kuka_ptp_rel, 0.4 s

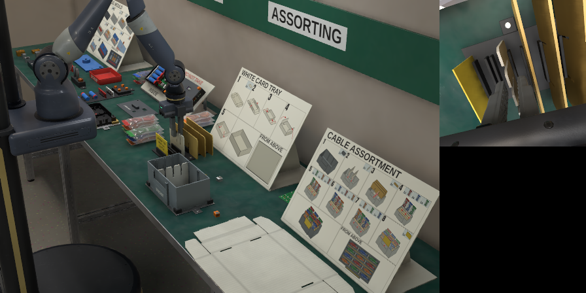R joints 27 48 101 0 32 -117, 419 -178 79, 0 0 -100, 100 1 0, 16. Torso joints 581. Base. Camera -443 -1992 1000, 45 78 -44, 87 -50 0

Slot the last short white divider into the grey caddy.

PTP_REL {A1 -0.01, A2 -0.03, A3 -0.01, A4 -0.03, A5 0.05, A6 -0.01}
GRIP(0.2)
